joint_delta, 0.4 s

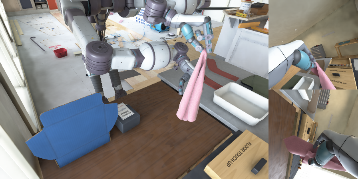R joints 93 11 -93 93 5 -102 24, 782 58 246, 45 -79 -41, 87 50 -1, 30, tips 21 23 154, 22 93 155, 9 54 92. L joints 117 26 -93 107 24 -106 108, 811 32 491, 60 16 -78, -64 -50 -59, 0, tips 21 -50 154, 25 -68 156, 9 -56 78. Torso joints 509. Base. Camera 1116 -518 736, -63 47 -61, 58 82 3

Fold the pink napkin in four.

R500505501502499503500499i499500500m500500499 L500500500500500500500501t501488496i502513496m500500500 B500500500
